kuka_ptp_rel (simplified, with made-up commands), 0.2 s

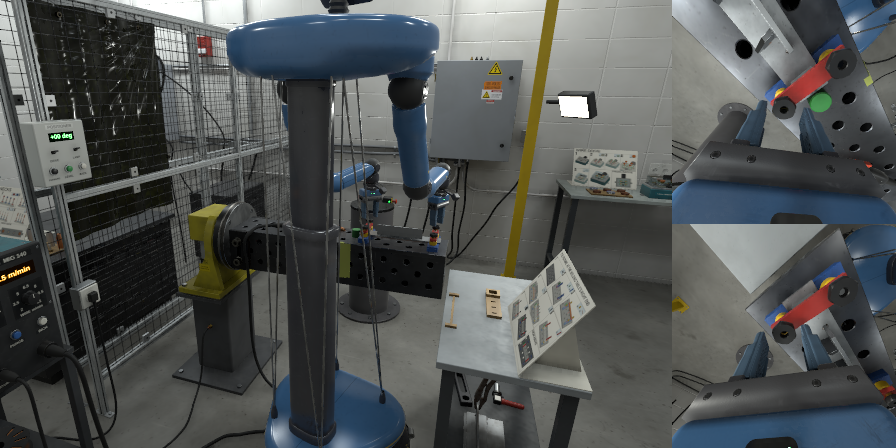R joints -3 21 76 0 -97 -74, 561 -190 247, -1 0 -100, -98 22 1, 47. L joints -15 11 90 0 -102 69, 488 103 247, -1 0 -100, -81 59 1, 47. Torso joints 830. Base. Camera -1107 -709 791, 81 50 -31, 53 -85 1

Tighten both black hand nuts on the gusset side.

R: PTP_REL {A1 -0.03, A2 -0.07, A3 -2.08, A4 -0.15, A5 2.51, A6 -24.04}
L: PTP_REL {A1 0.05, A2 -0.38, A3 -1.69, A4 0.00, A5 2.55, A6 23.53}
